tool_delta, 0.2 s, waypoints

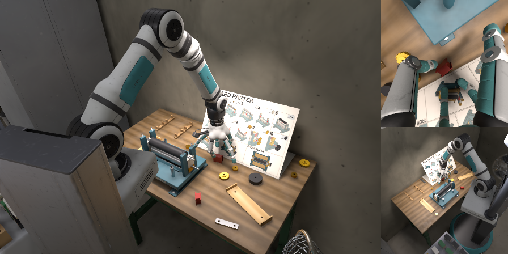R 54 777 952, 0 100 1, 58 -1 82, 60, tips 0 -37 146, 104 -34 136, 22 31 146, -23 31 147, -96 -31 141. Base. Camera 841, -5 56 83, 100 9 0

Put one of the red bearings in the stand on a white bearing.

R502500530485499499483t500510498i508497493m494491500r506492499l484495489 B500500500
